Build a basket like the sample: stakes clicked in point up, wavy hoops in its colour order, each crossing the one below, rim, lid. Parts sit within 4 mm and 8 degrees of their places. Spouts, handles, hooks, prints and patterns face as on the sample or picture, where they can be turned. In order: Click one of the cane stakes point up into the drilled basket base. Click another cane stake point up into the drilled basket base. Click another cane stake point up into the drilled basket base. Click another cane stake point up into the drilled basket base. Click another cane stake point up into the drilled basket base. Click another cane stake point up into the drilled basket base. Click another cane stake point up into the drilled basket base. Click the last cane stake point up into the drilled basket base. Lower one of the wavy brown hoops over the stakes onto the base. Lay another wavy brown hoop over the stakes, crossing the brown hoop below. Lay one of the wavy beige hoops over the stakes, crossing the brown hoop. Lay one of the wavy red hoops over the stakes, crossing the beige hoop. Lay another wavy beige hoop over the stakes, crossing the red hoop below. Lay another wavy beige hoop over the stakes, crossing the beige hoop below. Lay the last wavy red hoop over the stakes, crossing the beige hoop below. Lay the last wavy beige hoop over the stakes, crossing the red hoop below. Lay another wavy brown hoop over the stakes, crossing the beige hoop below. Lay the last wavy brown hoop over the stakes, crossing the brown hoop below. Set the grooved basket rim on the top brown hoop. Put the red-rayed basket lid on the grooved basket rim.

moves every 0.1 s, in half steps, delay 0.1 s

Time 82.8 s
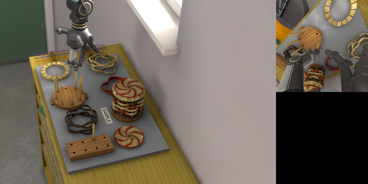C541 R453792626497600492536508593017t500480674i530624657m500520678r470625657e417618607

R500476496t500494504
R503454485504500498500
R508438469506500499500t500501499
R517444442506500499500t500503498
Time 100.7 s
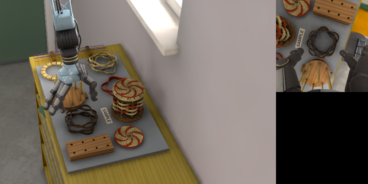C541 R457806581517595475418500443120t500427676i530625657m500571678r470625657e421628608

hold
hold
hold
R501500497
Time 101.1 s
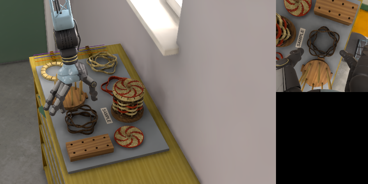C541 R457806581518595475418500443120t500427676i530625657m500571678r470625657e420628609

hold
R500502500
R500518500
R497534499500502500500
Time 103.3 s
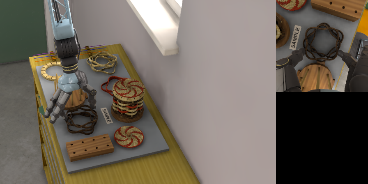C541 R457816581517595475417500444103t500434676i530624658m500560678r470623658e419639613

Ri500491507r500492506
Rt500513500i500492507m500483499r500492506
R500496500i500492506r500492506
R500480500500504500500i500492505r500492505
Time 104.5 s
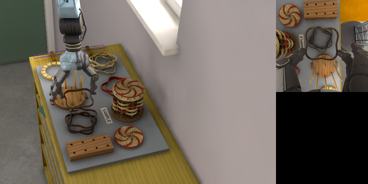C541 R456792586507595470402501481101t500435676i530599675m500560678r470596676e430613591

R488456549501536502500e503474476
R485470558498536501500
R484480560498534501500
R483492563500534500500
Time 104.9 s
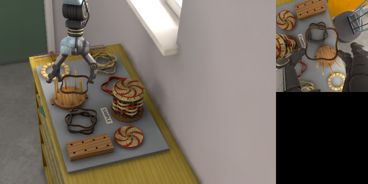C541 R452784598498595469400501507102t500435676i530598675m500560678r470595676e430610589

R483502563500534500500
R485514562501536502500
R486522559501534502500
R489528544500528500500
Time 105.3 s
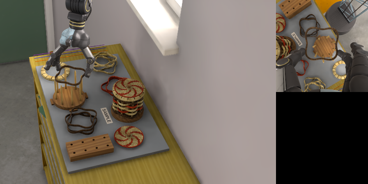C541 R449787611490595471406500533102t500435676i530598675m500560678r470595676e430615592

R492530527502522499500
R496520514502512499500
hold
hold
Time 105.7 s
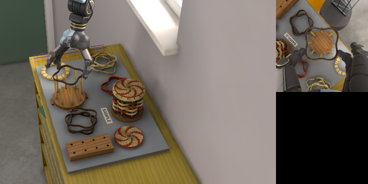C541 R448791615487595472410501543102t500435676i530598675m500560678r470595676e431620594

hold
hold
R501508497499502503500
R501516497498502505500
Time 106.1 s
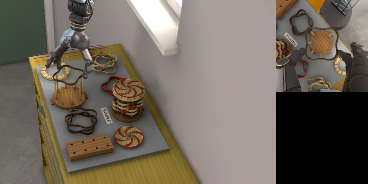C541 R448791615487595472410500543102t500435676i530598675m500560678r470595676e432621594

R501522497
R500524500
R498524501
R498528501
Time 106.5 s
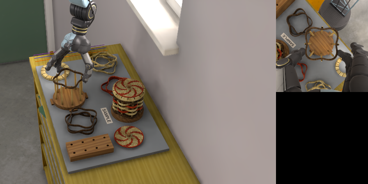C541 R448796615485595471410499543102t500435676i530598675m500560678r470595676e434626594

R499538498
R502546499
R500556500
R500560500
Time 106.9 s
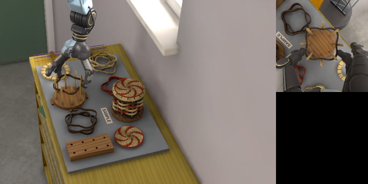C541 R448806615485595471410499543102t500435676i530598675m500560678r470595676e436634596

R499556498
R500544500
R499532498
R500522500
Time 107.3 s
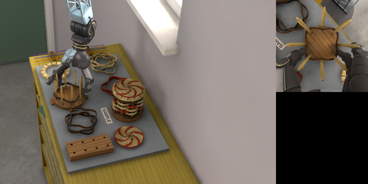C541 R448816615485595471410499543102t500435676i530598675m500560678r470595676e437644598

R500510500
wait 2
Rt500508501i500499500m500486500
R499500498t500503500m500495500
Rt500499500i500501500m500501500
Ri500501500
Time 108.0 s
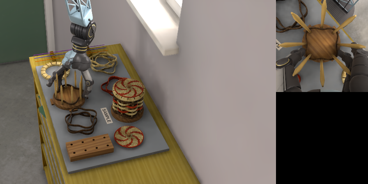C541 R448817615485595472410499543103t500434676i530597675m500561678r470595676e437645598

Rt500499500
R502496499t500499500m500501500
R502482499t500497500m500502500
R499462498t500497501
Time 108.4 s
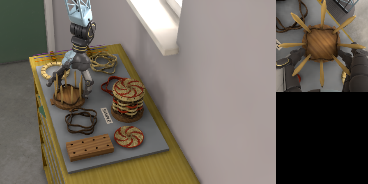C541 R448817615485595471410499543106t500433675i530599675m500563678r470595676e437643598

R499438498i500502499r500502499
R500420500t500495500i500513492m500505500r500515492e484428490
R501412502t500495500i500515491m500507500r500517491e482422487
R500416500i500515490r500516490
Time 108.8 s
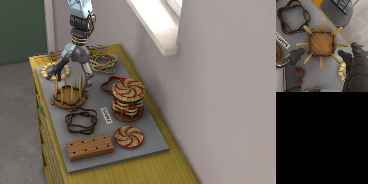C541 R448803615485595472410499543114t500429676i530606671m500566678r470604672e434629596

R502434499i500513490r500514490
R500456500i500510492r500512491
R498478501t500501500i500508493r500509493
Rr500504496
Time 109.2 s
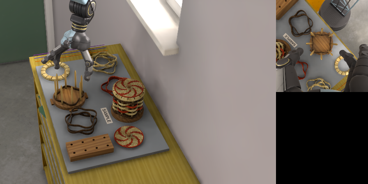C541 R448790615485595472410499543122t500425676i530621660m500570678r470622660e432620593

hold
hold
R502494486502500499500t500503500m500497500
R500488470505498497500t500506500m500493500r500501499
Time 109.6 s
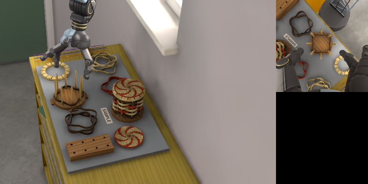C541 R448790615485595472410499543120t500427676i530624657m500570678r470624657e432619592

R501482450508496498500t500509500m500490500
R500482432510496497500t500510500m500489500
R502484422512496496500t500508500m500489500
R501490416512494496500t500506500m500489500
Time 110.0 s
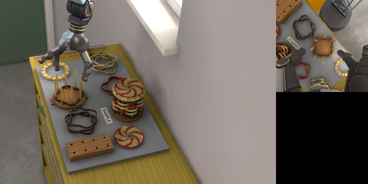C541 R448787603488597477409498541099t500436676i530624657m500559678r470625657e434610584

R500498414514494497500t500506499m500489499
R501510416514494497500t500507500m500489494
R501526420512494498500t500508500m500489489
R500542430512494496500t500509500m500489485
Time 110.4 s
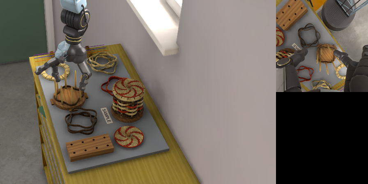C541 R448787585491599487407497536078t500443676i530624657m500544674r470625657e439607573

R500558444512496496500t500509498m500490488
R500568457512494498500t500510493m500490493
R502572470512494498500t500511488m500490498
R501568481512496496500t500511484m500490499
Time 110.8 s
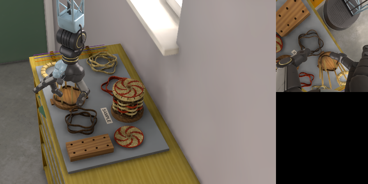C541 R448800574493600495405495532053t500454672i530624657m500531660r470625657e447618570

R500552491510498497500t500510488m500490500
R498536496506498499500t500508493m500495500
Rt500507498m500496500
R500506500t500506500
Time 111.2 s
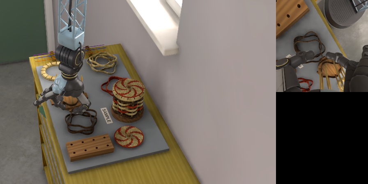C541 R448811572495600501405494530030t500467657i530624657m500521660r470625657e450626570

Rt500505501m500498500
Rt500506501
Rt500505500
Rt500505500
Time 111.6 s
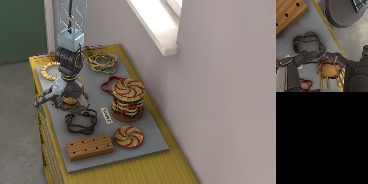C541 R448811573495600501405495530022t500474658i530624657m500519660r470625657e450626570

Rt500505500
Rt500501499i500499501m500497499r500499501
R500502500t500501500i500501500m500499500r500500501
R500518500502498499500
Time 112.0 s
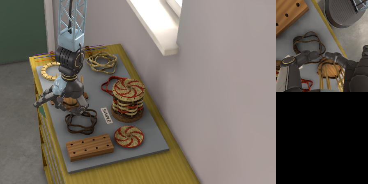C541 R448811573495600501405495530016t500478658i530624657m500518660r470624657e450627570

R500534500t500502500m500501500
R500540500
R499536498m500501500r500502498
R499526498
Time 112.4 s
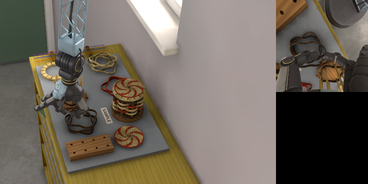C541 R448818573495600502404495529016t500479658i530624658m500518660r470623659e452634572

R499518498
R500510500
hold
hold
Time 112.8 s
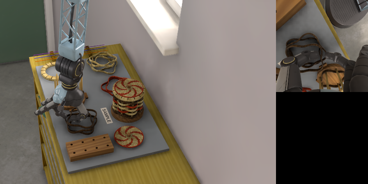C541 R448821573495600502404495529016t500479658i530623658m500518660r470623659e452637573

hold
Rt500503500m500497500r500502498
R500502500t500505500m500495500
hold
Rt500504500m500495500
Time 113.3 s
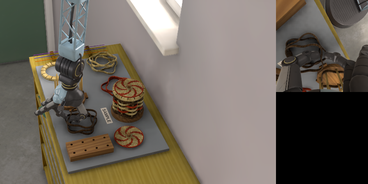C541 R448822573495600502404495529008t500483658i530623658m500514660r470622659e452637573

Rt500504500m500495500
Rm500495500
Rt500504500m500495500
Rt500501498i500501499m500497498r500502498
Rt500506495i500498502m500490493r500499500
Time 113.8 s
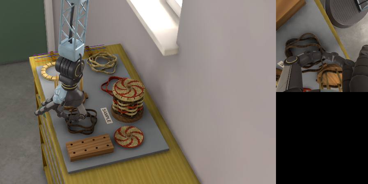C541 R448822573495600502404495529000t500486658i530623658m500510661r470622659e452637573

Rt500510493i500494505m500483488r500496503
Rt500512493i500491507m500481488r500493505
Ri500491507r500494504
Ri500494504r500496503
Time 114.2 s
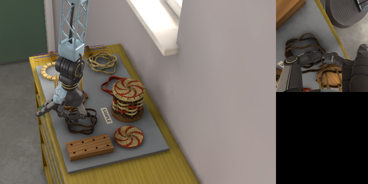C541 R448822573495600502404495529000t500487657i530613666m500508658r470611668e452637573

Ri500498502
R500496500r500501499
R500478500
R500454500i500499500
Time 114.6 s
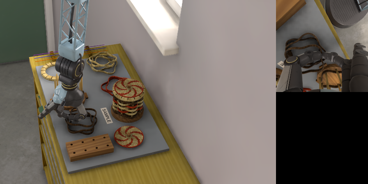C541 R448821573495600502404495529000t500487657i530608670m500508659r470607671e452635573

R500426500i500497502
R500406500i500495503
R498400501500496500500
R496406505500490500500
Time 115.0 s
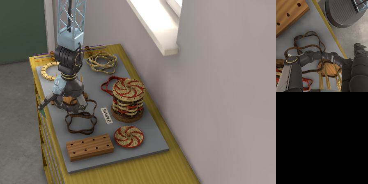C541 R448804573496600502404495528000t500487657i530605672m500508659r470603673e448617567

R486420521500480500500
R477436542502472499500i500498501
R466456565502468499500
R457474577501466497500
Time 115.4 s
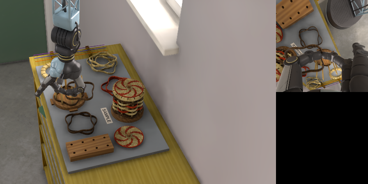C541 R445788579497600502401496512000t500487657i530603673m500508659r470603673e439603568

R453494583503464496500i500498501r500505497
R456508580504466498500
R469522557502472499500
R484528533502480499500
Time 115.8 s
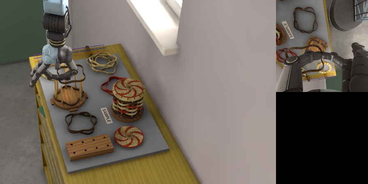C541 R435787596498600503401498487000t500487657i530601674m500508659r470607671e430604583

R491520514i500498501
hold
hold
hold
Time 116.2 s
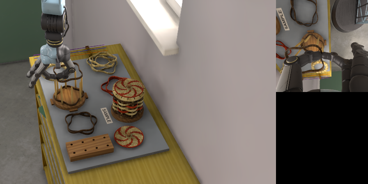C541 R434791599498600503402498481000t500487657i530599675m500508659r470608670e429607586

hold
hold
R501508502499500503500
R501516502498500505500
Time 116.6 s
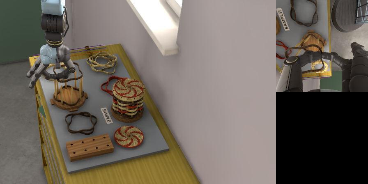C541 R434791599498600503402498481000t500487657i530599675m500508659r470608670e431607585

R504520503498500505500
R501520502498502505500
R499522503
R500524500499500503500
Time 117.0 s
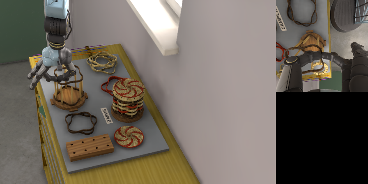C541 R434795599494600502402494482000t500487657i530599675m500508659r470608670e436612582

R502524499
R502526499
R500532500
R498538501
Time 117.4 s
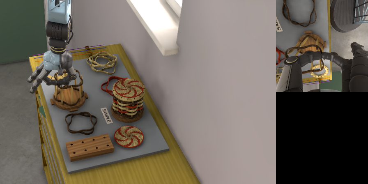C541 R434801599493600502402493481000t500487657i530599675m500508659r470608670e438618584

R498550501
R500560500
R501558497
R500550500
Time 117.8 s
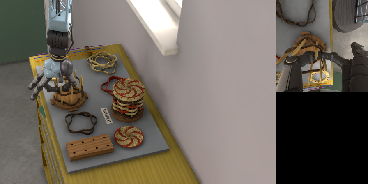C541 R434812599493600501402493481000t500487657i530599675m500508659r470608670e439630590

R498536501
R500522500
R501510497
hold
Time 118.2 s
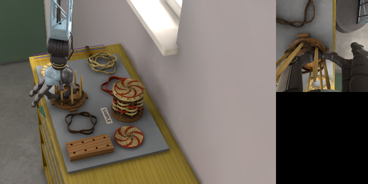C541 R434819600493600502402493481000t500487657i530599675m500508659r470608670e439635592

R500500500
hold
Rt500509495i500499500m500486492
R500500500t500503499m500495498
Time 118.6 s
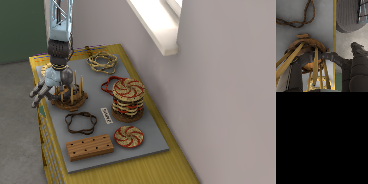C541 R434820599493600502402493481000t500487657i530599675m500508659r470608670e439635593

Rt500499500i500501500m500499500
Ri500501500m500500499
R500502500t500499499m500500499
Rt500499499m500501499
R500498500t500497500m500502500
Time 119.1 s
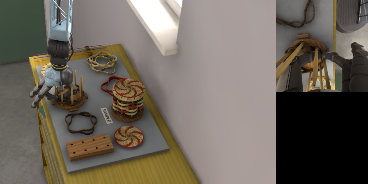C541 R434820599493600502402493481001t500486657i530599675m500510659r470608670e439635593

R500480500t500492501i500508495m500508500r500505496
R500456500t500489501i500514491m500512500r500511492
R500428500t500488501i500515490m500513501
R500408500t500488502i500515489m500512501r500508494
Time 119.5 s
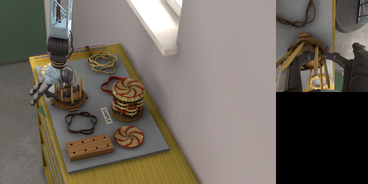C541 R434813600493600502402493481018t500478657i530609669m500519659r470612667e438627590

R503400505496494500500t500488501i500512491m500511501r500505496e489408454
R507402517493486499500t500488504i500509493m500511502r500505496e486414456
R515416537493484499500t500488508m500512507r500505496e490436460
R527434556491482500500t500489513i500502498m500508510r500505495e496460471
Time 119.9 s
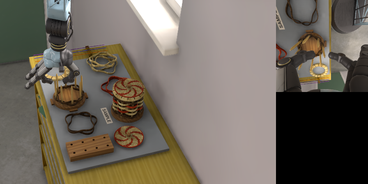C541 R436790604495600498404494474049t500462662i530624658m500535663r470621661e435609581

R535456576490482498500t500490514m500510514r500504496e501490488
R541472591492482497500t500490509m500507509e503512505
R542490598492480497500t500490505i500503498m500512507
R543502599492480497500t500489502m500512503
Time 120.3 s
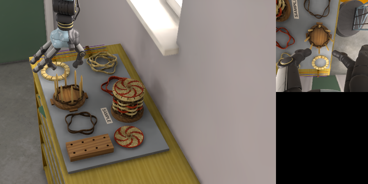C541 R444784621497599491408493461075t500449676i530623659m500547677r470624657e435610581

R542510598493480495500t500489500i500502498m500513501
R544516597493480495500t500488499m500512500
R541524596493480495500t500488499m500512500
R542528593495482494500t500488500m500511500
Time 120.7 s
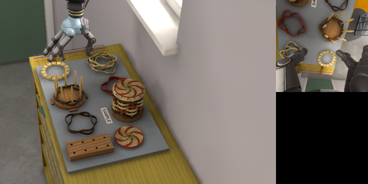C541 R453786640500599485414492449102t500436676i530625656m500561678r470625657e436623590

R539532592494482492500t500492500
R539536592494480492500t500496500
R539540592494480492500
R540544590495480491500
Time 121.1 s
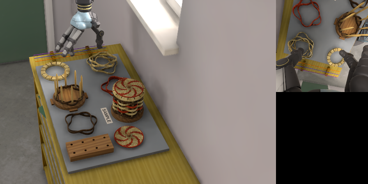C541 R463794662507597479423492437119t500428676i530625656m500570678r470625657e433642602

R537546584495480491500
R534548577495482491500
R525544557498484492500
R516536535501488493500
